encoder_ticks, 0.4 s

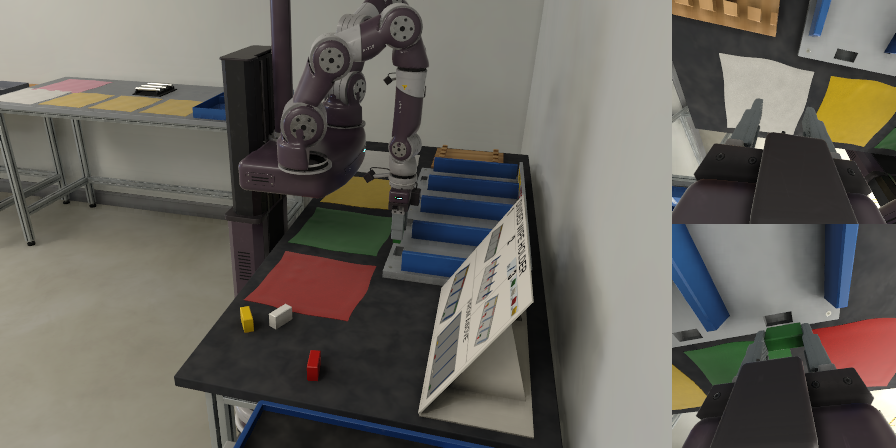R joints -16 23 31 127 31 -1 -15, 289 -122 926, -1 -1 -100, 0 -100 1, 49. L joints 68 20 27 92 0 40 -68, 212 559 1034, 0 1 -100, 0 -100 -1, 58. Torso joints 787. Base. Camera 466 -1407 1567, -23 87 -44, 97 26 0
1862,2311,2401,3496,2404,2037,1875,49,2818,2274,2360,3098,2047,2503,1278,58,787,0,0,2048

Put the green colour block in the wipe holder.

1851,2259,2595,3343,2412,2050,1885,39,2818,2274,2360,3098,2048,2504,1277,58,787,0,0,2048
